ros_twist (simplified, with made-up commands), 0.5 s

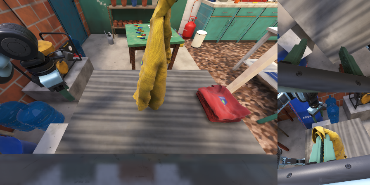R 493 -86 484, 0 86 -50, 100 0 0, 4. L 440 306 193, 0 0 -100, -76 -65 0, 70. Base. Head 0 52. Camera 195 0 508, 61 0 -79, 0 -100 0

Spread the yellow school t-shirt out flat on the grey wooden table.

right_twist: {linear: {x: 0.000, y: 0.000, z: 0.000}, angular: {x: 0.00, y: 0.00, z: 0.00}}
right_gripper: {position: 0.006}
left_twist: {linear: {x: 0.000, y: 0.000, z: 0.000}, angular: {x: 0.00, y: 0.00, z: 0.00}}
left_gripper: {position: 0.070}
cmd_vel: {linear: {x: 0.000, y: 0.000}, angular: {z: 0.000}}
head: {pan: 0.00, tilt: 0.00}
